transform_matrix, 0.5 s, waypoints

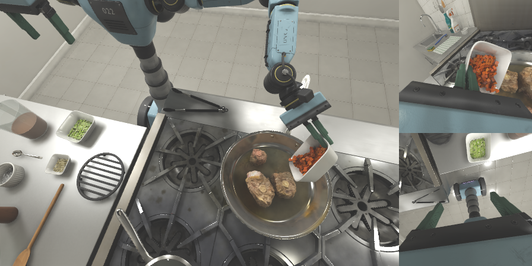R 357 4 369, 0 0 -100, 0 -100 0, 110. L 415 773 195, 63 72 -30, 51 -67 -54, 4. Camera 675 539 666, -40 -19 -90, -27 96 -8
right matrix: 1.000 0.000 -0.001 0.357 0.000 -1.000 0.000 0.004 -0.001 0.000 -1.000 0.369; gripper: 0.110
left matrix: 0.588 0.506 0.631 0.415 -0.191 -0.671 0.717 0.773 0.786 -0.542 -0.298 0.195; gripper: 0.004

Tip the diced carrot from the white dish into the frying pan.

right matrix: 1.000 0.000 0.000 0.356 0.000 -1.000 0.001 0.003 0.000 -0.001 -1.000 0.369
left matrix: 0.526 0.556 0.643 0.406 -0.414 -0.493 0.765 0.739 0.743 -0.669 -0.029 0.203; gripper: 0.000
